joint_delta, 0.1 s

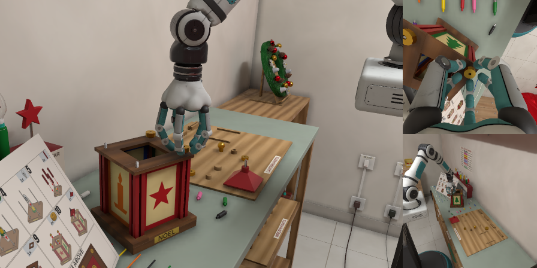R joints -40 41 96 0 42 -98, 495 363 210, 0 0 -100, -74 68 0, 35, tips 0 -26 147, 25 -8 147, 15 21 147, -15 20 146, -24 -8 147. Torso joints 830. Base. Camera 155 1086 526, 36 -87 -34, -91 -40 6

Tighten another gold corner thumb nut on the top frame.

R500504497500501235501t500501500i500500500m500500500r500500500l500500500 B500500500
